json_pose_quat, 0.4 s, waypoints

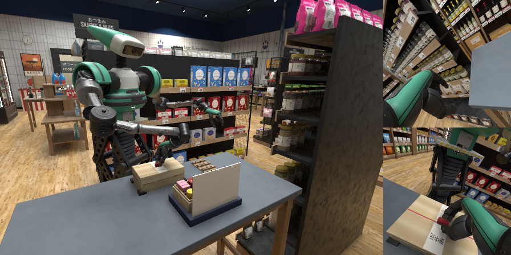R 344 -119 100, -19 -24 -95, -86 51 4, 11, tips 15 35 124, 23 61 125, 6 61 125, -10 43 56, -22 42 51. L 445 415 186, 35 0 -94, -94 2 -35, 27, tips 15 -18 125, 15 -76 126, 6 -43 74, -10 -40 66, -21 -39 59. Base. Camera 892 -828 518, -45 85 -26, 88 47 1
{"right": {"position": [0.344, -0.119, 0.100], "rotation": [0.147, 0.490, -0.857, 0.059], "gripper": 0.011, "thumb": [0.015, 0.035, 0.124], "index": [0.023, 0.061, 0.125], "middle": [0.006, 0.061, 0.125], "ring": [-0.010, 0.043, 0.056], "little": [-0.022, 0.042, 0.051]}, "left": {"position": [0.445, 0.415, 0.186], "rotation": [0.128, -0.690, 0.702, -0.123], "gripper": 0.027, "thumb": [0.015, -0.018, 0.125], "index": [0.015, -0.076, 0.126], "middle": [0.006, -0.043, 0.074], "ring": [-0.010, -0.040, 0.066], "little": [-0.021, -0.039, 0.059]}, "base": [0.000, 0.000, 0.000]}

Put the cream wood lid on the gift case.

{"right": {"position": [0.344, -0.119, 0.095], "rotation": [0.145, 0.488, -0.858, 0.071], "gripper": 0.000, "thumb": [0.015, 0.037, 0.123], "index": [0.024, 0.060, 0.124], "middle": [0.006, 0.060, 0.124], "little": [-0.022, 0.041, 0.051]}, "left": {"thumb": [0.015, -0.017, 0.125]}}
